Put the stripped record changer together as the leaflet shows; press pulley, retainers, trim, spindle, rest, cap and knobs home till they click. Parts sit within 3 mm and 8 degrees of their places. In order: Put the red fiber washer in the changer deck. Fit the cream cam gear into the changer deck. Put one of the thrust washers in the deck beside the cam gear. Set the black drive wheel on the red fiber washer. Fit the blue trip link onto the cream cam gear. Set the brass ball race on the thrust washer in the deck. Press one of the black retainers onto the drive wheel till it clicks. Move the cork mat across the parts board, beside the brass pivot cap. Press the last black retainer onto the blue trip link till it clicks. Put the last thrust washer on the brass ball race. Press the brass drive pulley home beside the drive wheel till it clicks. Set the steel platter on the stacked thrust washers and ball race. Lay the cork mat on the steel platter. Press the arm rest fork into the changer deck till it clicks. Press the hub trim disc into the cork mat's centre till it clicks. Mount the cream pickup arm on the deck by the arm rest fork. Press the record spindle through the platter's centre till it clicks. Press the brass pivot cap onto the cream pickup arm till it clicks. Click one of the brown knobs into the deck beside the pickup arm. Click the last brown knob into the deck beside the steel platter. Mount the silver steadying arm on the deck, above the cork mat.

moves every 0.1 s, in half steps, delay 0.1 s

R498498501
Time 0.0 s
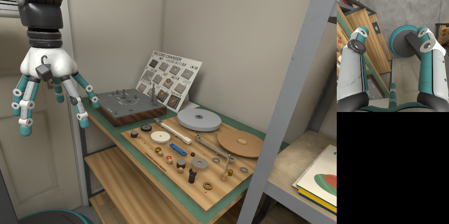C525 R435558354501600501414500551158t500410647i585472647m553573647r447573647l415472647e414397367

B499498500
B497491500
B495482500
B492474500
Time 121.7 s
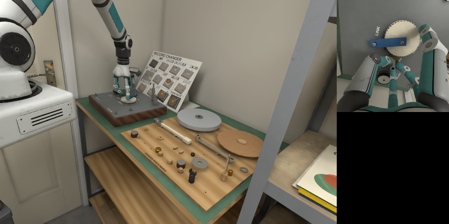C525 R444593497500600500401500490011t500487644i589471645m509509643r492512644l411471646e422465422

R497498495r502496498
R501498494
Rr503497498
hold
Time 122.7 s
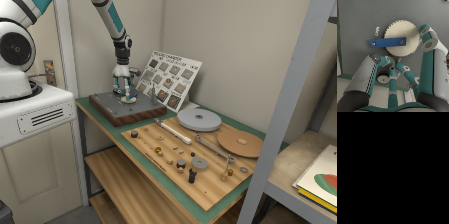C525 R444593497500600500401500490011t500487644i589471645m508509643r491512645l411471646e422465422

R500512497
R499512496
hold
hold
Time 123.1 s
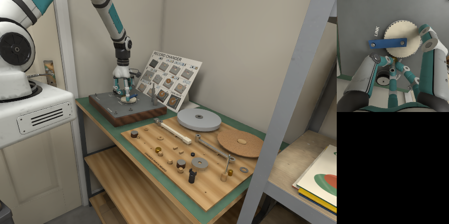C525 R444595497500600500401500490010t500488643i589471645m508509643r491512645l411471646e422465422

hold
R500502497t500503499m498499499r502498499
R500500497t500501500m500499500r501500500
Rt500499500m500501500r500501500
R499498496m500501500r499501500
R499494496t500499500m501501500
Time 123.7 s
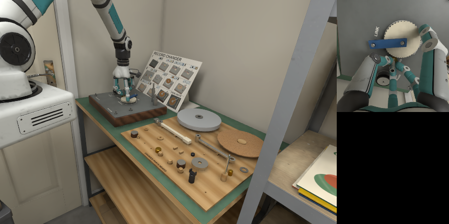C525 R444595497500600500401500490012t500486644i589471645m508510644r491513645l411471646e422465422

R500486497t500499500m501501500r498502500
R500474497t500495500i502499499m503505500r497504500l498500499
R500466497t500491501i512496494m504507502r496505501l487496493
R500464497t500492502i516495491m505508502r496505501l485495491
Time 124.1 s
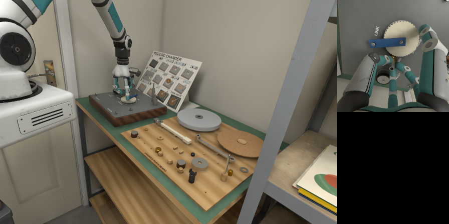C525 R443591497500600500401500490019t500483644i590471645m510512643r489516645l410471645e421463420

R500470497t500495502i513496492m504506502l486496491
R502480499i512496491l489497492
R502490499t500499501i510497492m501502501l490497492
hold
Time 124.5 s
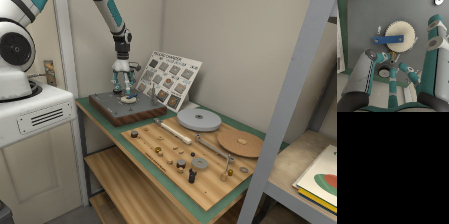C525 R443586497500600500401500490032t500476646i607465634m514519646r486520646l393465634e421461419

Rt500499500l496499496
hold
Ri501500499
Rm500501501r499501501l497499497
